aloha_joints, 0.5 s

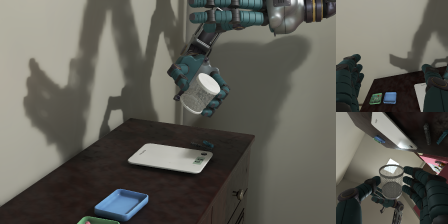R joints -26 79 -20 77 86 83 89, 600 382 179, -35 93 -15, -77 -37 -52, 72, tips 0 -52 232, 37 49 235, 0 49 235, -37 48 235. L joints 69 2 0 138 -66 -66 84, 508 650 455, 97 17 -14, 11 -92 -37, 202, tips 0 120 232, 37 -117 234, 0 -117 234, -37 -117 234. Torso joints 232. Camera 126 1990 626, 32 -90 -29, -94 -34 3
[1.211, 0.041, 0.004, 2.405, -1.150, -1.154, 1.468, 1.00, 0.000, 0.120, 0.232, 0.037, -0.117, 0.234, 0.000, -0.117, 0.234, -0.037, -0.117, 0.234, -0.447, 1.380, -0.342, 1.352, 1.495, 1.455, 1.560, 0.36, 0.000, -0.052, 0.232, 0.037, 0.049, 0.235, 0.000, 0.049, 0.235, -0.037, 0.048, 0.235, 0.232]

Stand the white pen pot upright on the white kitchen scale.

[1.210, 0.040, 0.004, 2.406, -1.151, -1.154, 1.468, 1.00, 0.000, 0.120, 0.232, 0.037, -0.117, 0.234, 0.000, -0.117, 0.234, -0.037, -0.117, 0.234, -0.518, 1.355, -0.328, 1.380, 1.598, 1.281, 0.672, 0.29, 0.000, -0.039, 0.229, 0.037, 0.042, 0.234, 0.000, 0.042, 0.234, -0.037, 0.042, 0.234, 0.232]
